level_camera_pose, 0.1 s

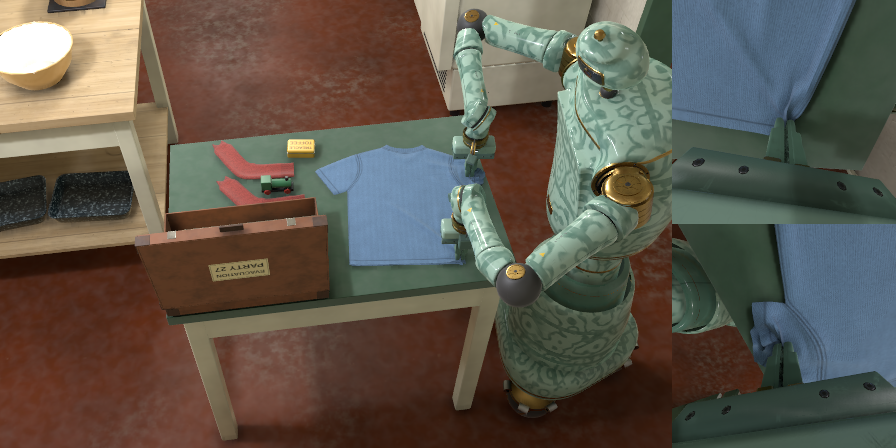R 349 1523 1456, 1 100 1, -100 1 1, 2. L 292 1527 1165, 1 100 0, 100 -1 0, 2. Base. Camera 1542, -1 77 64, 100 2 0
R587881614501600501400501501002 L573882541501600500600499500002 B500500500

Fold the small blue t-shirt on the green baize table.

R586878614502600501400502501000 L572881541503600500600497500000
